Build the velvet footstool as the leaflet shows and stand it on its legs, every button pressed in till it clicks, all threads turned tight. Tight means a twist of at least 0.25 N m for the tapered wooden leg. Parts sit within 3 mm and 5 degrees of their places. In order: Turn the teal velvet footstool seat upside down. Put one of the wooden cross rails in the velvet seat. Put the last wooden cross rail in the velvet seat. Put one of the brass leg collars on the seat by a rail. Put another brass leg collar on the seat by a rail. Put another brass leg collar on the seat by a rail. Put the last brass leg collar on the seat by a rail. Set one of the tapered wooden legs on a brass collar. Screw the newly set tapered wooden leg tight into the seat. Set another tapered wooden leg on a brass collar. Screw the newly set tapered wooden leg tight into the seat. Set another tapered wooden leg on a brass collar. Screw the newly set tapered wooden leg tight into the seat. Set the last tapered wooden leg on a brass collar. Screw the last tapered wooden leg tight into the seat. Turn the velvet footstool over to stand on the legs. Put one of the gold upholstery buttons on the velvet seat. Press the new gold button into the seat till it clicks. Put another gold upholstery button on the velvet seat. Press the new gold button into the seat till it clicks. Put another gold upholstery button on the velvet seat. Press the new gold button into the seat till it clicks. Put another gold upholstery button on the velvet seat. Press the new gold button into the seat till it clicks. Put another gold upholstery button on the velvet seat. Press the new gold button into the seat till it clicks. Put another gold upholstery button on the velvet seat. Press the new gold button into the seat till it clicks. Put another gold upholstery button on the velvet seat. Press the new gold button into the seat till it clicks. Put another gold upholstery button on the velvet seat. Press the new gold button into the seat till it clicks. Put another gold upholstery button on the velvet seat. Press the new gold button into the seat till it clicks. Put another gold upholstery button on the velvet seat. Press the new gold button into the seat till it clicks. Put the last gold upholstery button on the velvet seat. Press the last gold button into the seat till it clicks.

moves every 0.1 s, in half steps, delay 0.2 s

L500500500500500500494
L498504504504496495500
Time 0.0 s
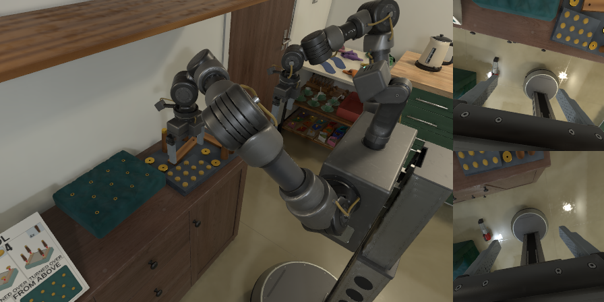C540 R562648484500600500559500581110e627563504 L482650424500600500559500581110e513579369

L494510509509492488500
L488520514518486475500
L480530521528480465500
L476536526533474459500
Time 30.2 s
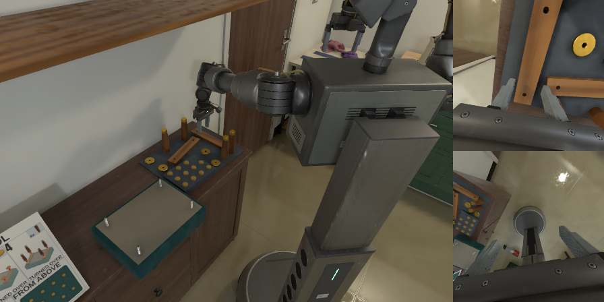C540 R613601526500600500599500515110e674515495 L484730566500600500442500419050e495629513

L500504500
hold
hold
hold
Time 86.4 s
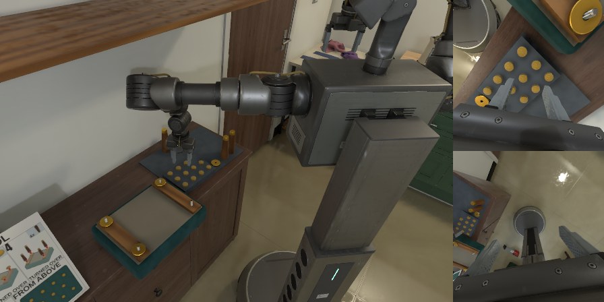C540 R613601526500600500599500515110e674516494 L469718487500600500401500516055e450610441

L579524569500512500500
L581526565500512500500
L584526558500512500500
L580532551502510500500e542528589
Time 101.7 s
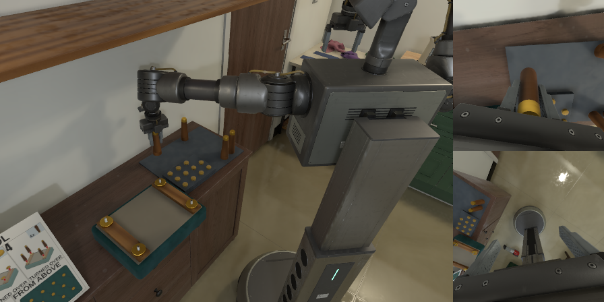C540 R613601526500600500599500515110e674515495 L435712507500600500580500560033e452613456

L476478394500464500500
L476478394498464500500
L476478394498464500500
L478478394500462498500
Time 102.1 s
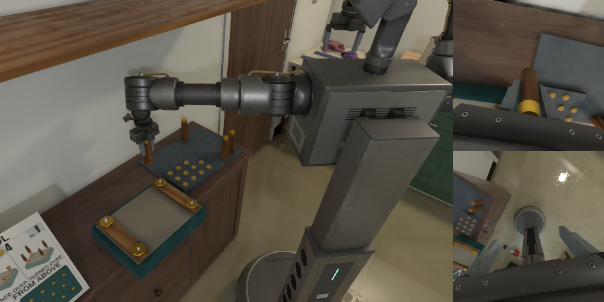C540 R614601526500600500599500515110e674515495 L430707486500600501562500579033e449608436

Re502500500 L478476394500462498500e513480413
L478476394500464500500
L478478396500464500500
L476478392500464500500
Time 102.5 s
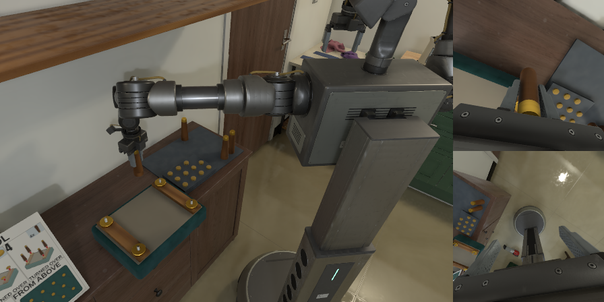C540 R613601526500600500599500515110e674515495 L425703464500600500539500592033e451603418

L476478394500464500500
L476478392498462500500e526490433
L476478394498462500500e527490437
L476478396500464500500
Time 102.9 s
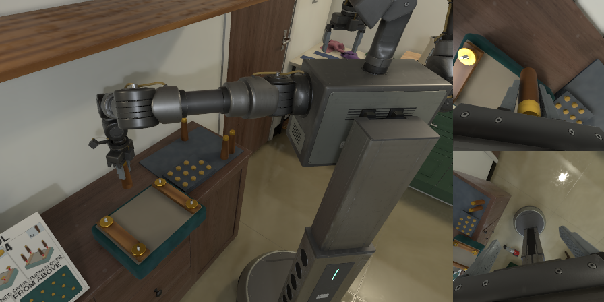C540 R613601526500600500599500515110e674515495 L420698442500600500514500599033e456599402

L478480396500464500500
L479490400500464500500
L480500408498468500500
L484510436498478500500
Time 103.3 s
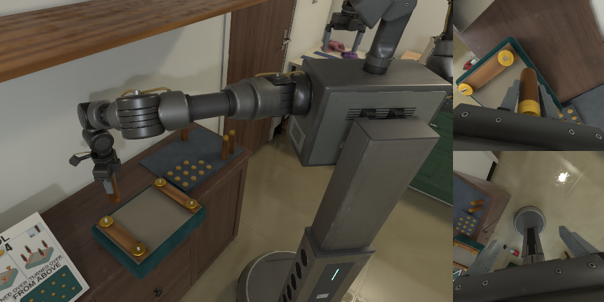C540 R613601526500600500599500515110e674516495 L416694421500600500488500599033e461597391

L492516463500488502500
L496514486500494502500
hold
hold
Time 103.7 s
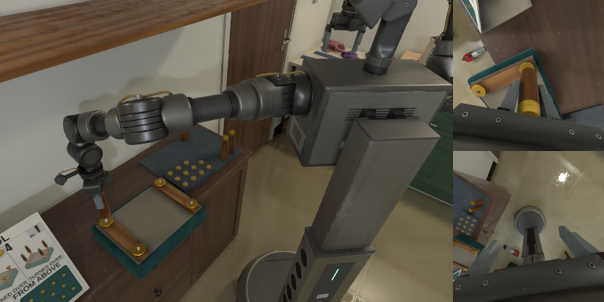C540 R613601526500600500599500515110e674516495 L412696407500600500471500596033e463597387

hold
hold
L502500500
L502502498
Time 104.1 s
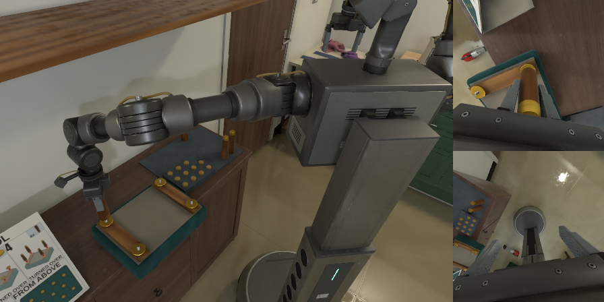C540 R614601526500600500599500515110e674516495 L412697406500600500470500595033e463598387

L502504498
L502506500
L500508502
L500510502
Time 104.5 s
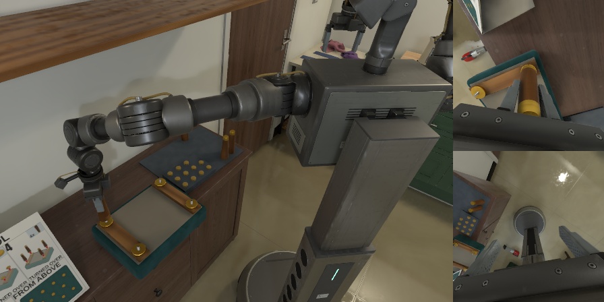C540 R613601526500600500599500515110e674516495 L412698406500600500470500596033e463598387

L500510500
L502508500
L502508500
L502510498
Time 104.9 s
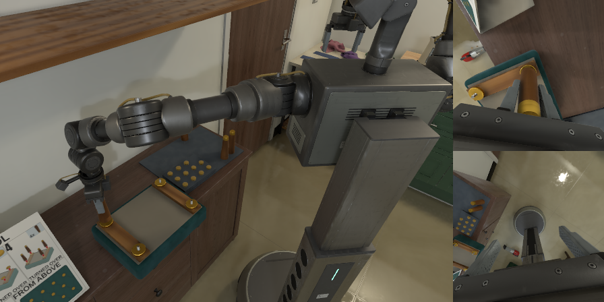C540 R613601526500600500599500515110e674516495 L412700406500600500470500596033e463599388

L500510498
L500508500
L500506500
L500500500
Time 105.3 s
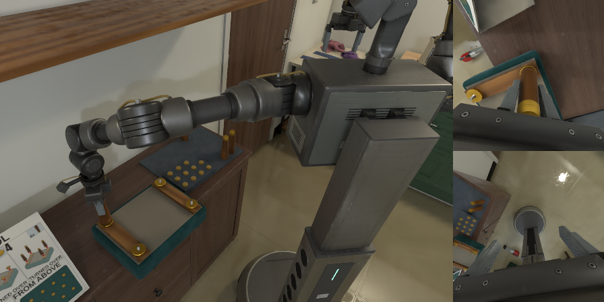C540 R614601526500600500599500515110e674516495 L412702406500600500470500596033e463600388

hold
hold
hold
hold
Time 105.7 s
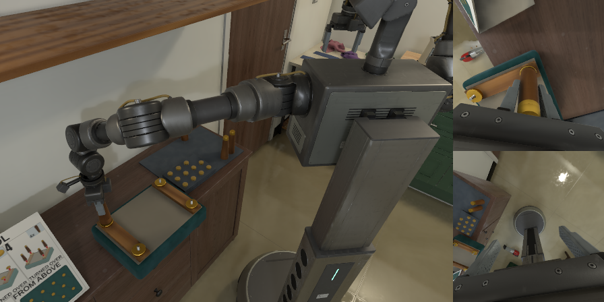C540 R614601526500600500599500515110e674516495 L412702406500600500470500596033e463600388

hold
L500500500500544500500
L500500500500588500500
L500500500500612500500
L500500500500612500500
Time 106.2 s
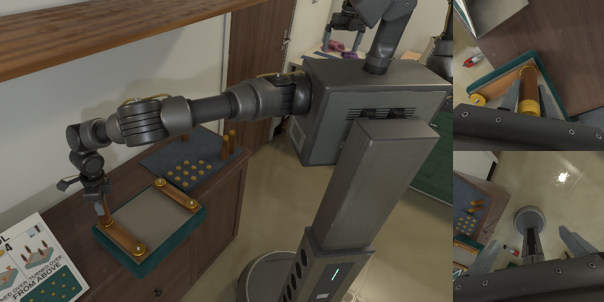C540 R614601526500600500599500515110e674516495 L412702406500600500489500599033e462599389

L500502500500614500500
L500502500498612500500
L500502500498612500500
L500502500498614500500
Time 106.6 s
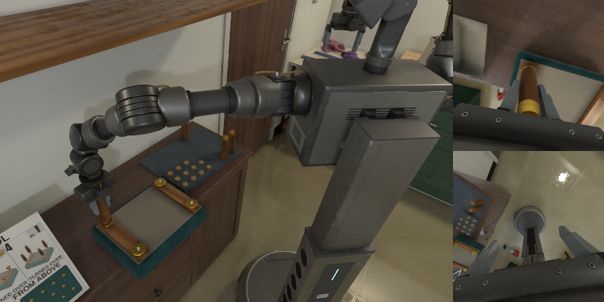C540 R614601526500600500599500515110e674516495 L412702406500600500563500578033e461594392

L502502500498614500500
L502502500498612500500
L502502500498612500500
L502502500498614500500
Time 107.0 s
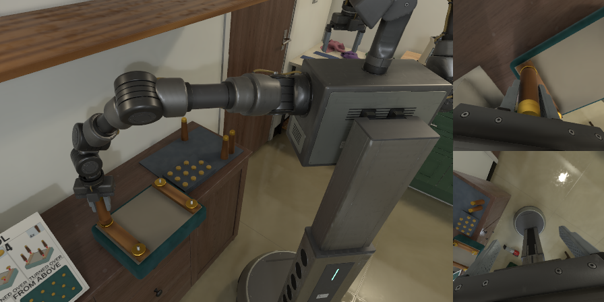C540 R614601526500600500599500515110e674516495 L412702406500600500600500509033e459589397

L502502500500614500500e493492519
L502502500500612500500
L502502500500612500500
L502502500500612500500
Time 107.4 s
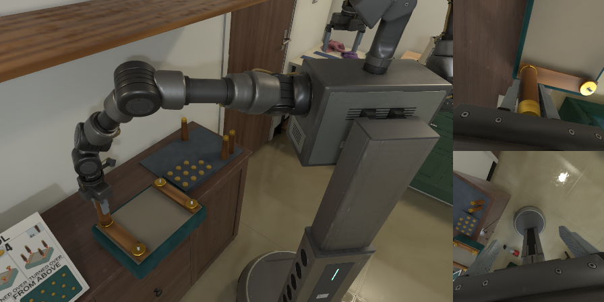C540 R614601526500600500599500515110e674516495 L412702406500600500576500435033e458586402

L502502500500612500500
L502502500500612500500
L502502500500612500500
L502500500500612500500
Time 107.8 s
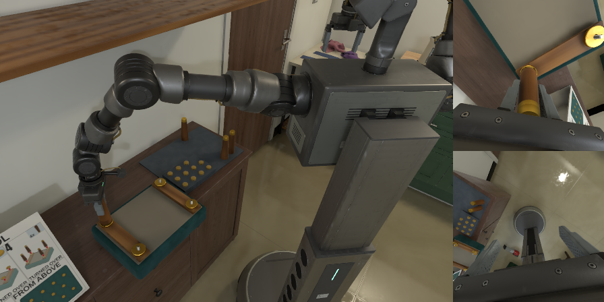C540 R614601526500600500599500515110e674516495 L412702406500600500508500400033e456583407

L502500500500612500500
L502500500500614500500
L502500500500612500500
L502502500500606500511
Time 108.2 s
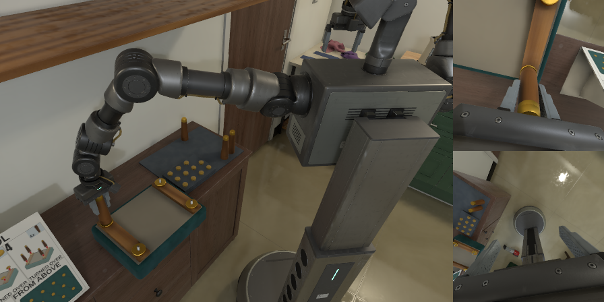C540 R613601526500600500599500515110e674516495 L412702406500600500434500425033e455582412

L502502500500570500500
hold
hold
L500498500498492500500
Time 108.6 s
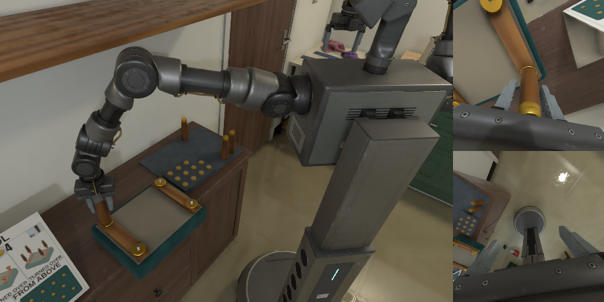C540 R614601526500600500599500515110e674516495 L413702406500600501403500475044e454582416

L500498500498456500500e504498485
L500498500500416500500
L500500500502392500500
L500500498500386500500
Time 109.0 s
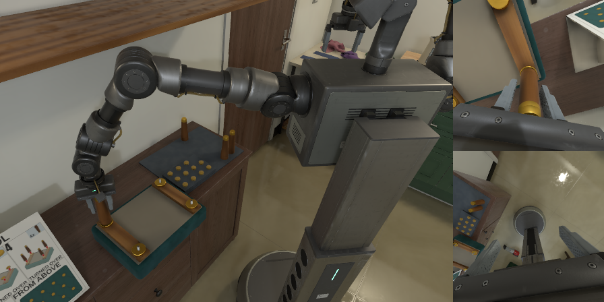C540 R613601526500600500599500515110e674516495 L412702406500600500410500457044e454582416

L500500500500386500500
L500498500500386500500
L500498500500388500500
L500498500500388500500
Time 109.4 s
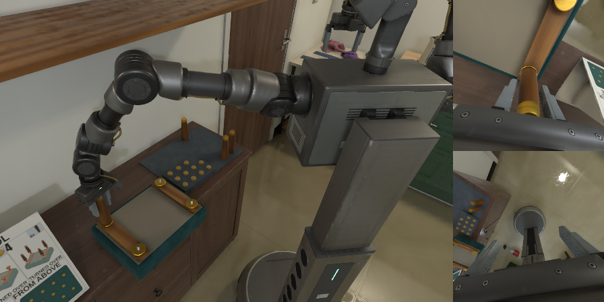C540 R614601526500600500599500515110e674516495 L412702406500600501467500406044e455582411

L502500500500388500500
L502500498500388500500e506516471
L500500500500388500500
L500500500500388500500
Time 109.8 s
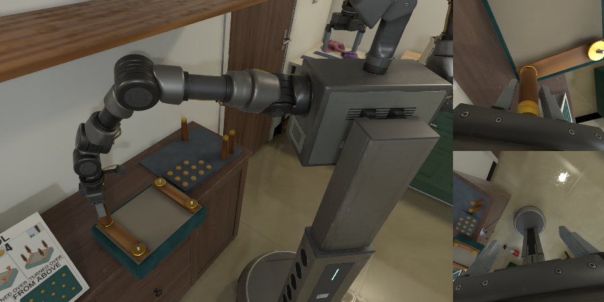C540 R614601526500600500599500515110e674516495 L413702406500600500544500410044e456583406

L500500500500388500500
L500498500500388498500
L500498500500386498500
L500500500500388500500
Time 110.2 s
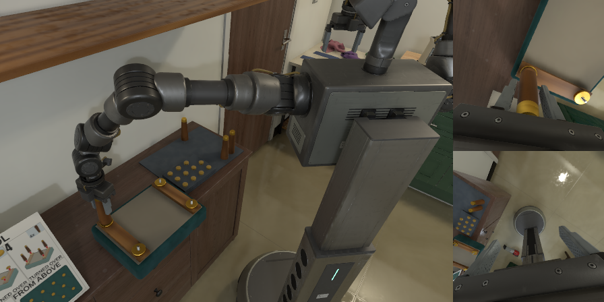C540 R614601526500600500599500515110e674516495 L412702406499600500595501468044e458586400

L500500500500388500500
L500500500500388500500
L500500500500386500500e507528479
L502500500500388500500
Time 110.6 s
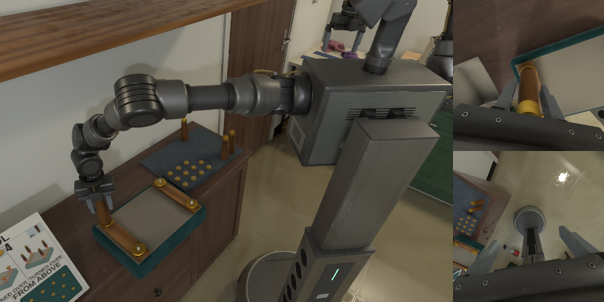C540 R614601526500600500599500515110e674516495 L412702406500600500589500545044e459590396

L502498500500388500500
L500498500500388500500
L500500502500388500500
L500500500500396500500
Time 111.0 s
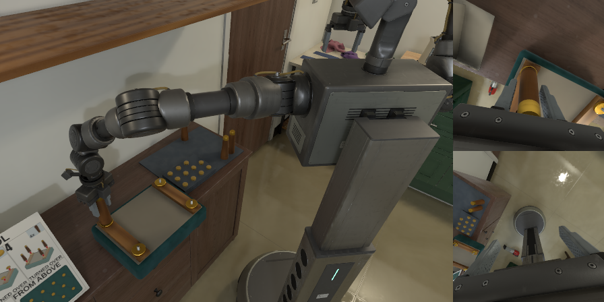C540 R614601526500600500599500515110e674516495 L412702406500600500530500595044e461595391

L500500500500434500500
L500500500500472500500
hold
L500498500500500500460
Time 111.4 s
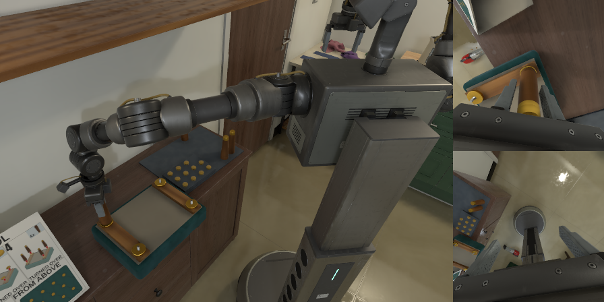C540 R613601526500600500599500515110e674516495 L412702406500600500471500596044e462600389

L500498500500500500460
L500498500500500500460
L502500502500502500461
L502500500
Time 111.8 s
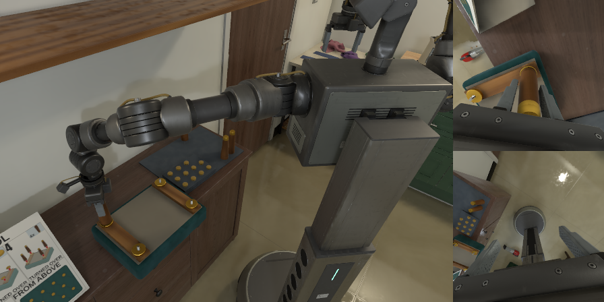C540 R614601526500600500599500515110e674516495 L412702406500600500470500595034e462600389

hold
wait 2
L502500500500544500500
L502500500500588500500
L502500500500610500500
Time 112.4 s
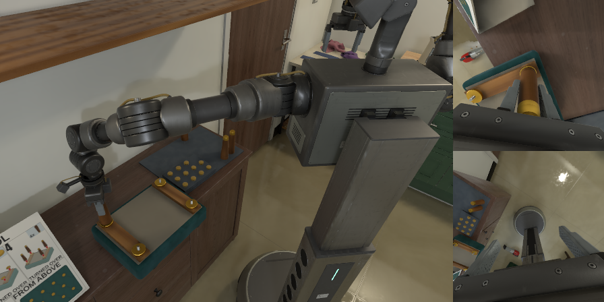C540 R613601526500600500599500515110e674516495 L412702406500600500471500596033e462600389

L502500500500612498500
L502500500500612498500
L502500500500612500500e494480515
L502500500500612500500
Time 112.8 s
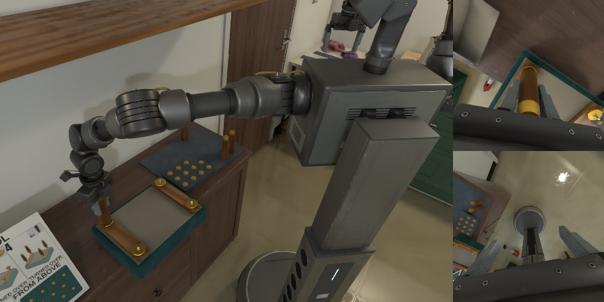C540 R614601526500600500599500515110e674516495 L412702406500600500538500593033e461595392

L502500500500612500500
L502500500498612500500
L502500500498614500500
L502500500498612500500
